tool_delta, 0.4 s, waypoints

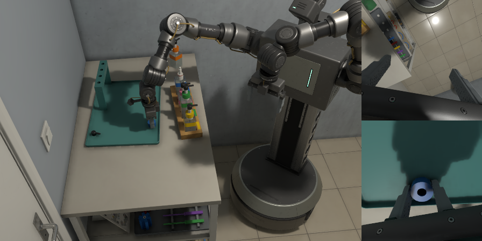R -185 1268 1259, 0 100 0, -19 0 98, 37. L 278 957 1037, 0 100 0, 80 0 -60, 110. Base. Camera 1289, -3 71 71, 100 4 0

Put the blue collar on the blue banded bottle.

R496504478500500496495 L500500500500500500500 B500500500
